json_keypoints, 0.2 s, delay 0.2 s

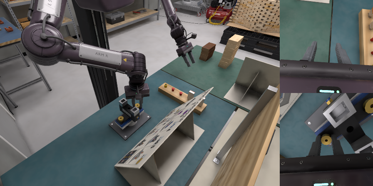R 329 -204 886, -1 0 -100, -74 -67 0, 25. L 454 239 936, 63 -14 -77, -20 -98 1, 46. Base. Camera 620 -633 1455, -39 61 -68, 85 53 -2
{"right": {"points": [329.2, -204.0, 1005.5, 345.2, -188.8, 885.4, 312.0, -219.0, 885.6]}, "left": {"points": [378.5, 254.9, 1028.1, 447.1, 206.5, 936.3, 460.6, 270.9, 936.0]}, "base": [0.0, 0.0, 0.000]}

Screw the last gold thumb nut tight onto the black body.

{"right": {"points": [329.2, -203.7, 1005.1, 338.5, -204.7, 885.0, 318.6, -202.8, 885.1]}, "base": [-0.1, 0.2, 0.000]}
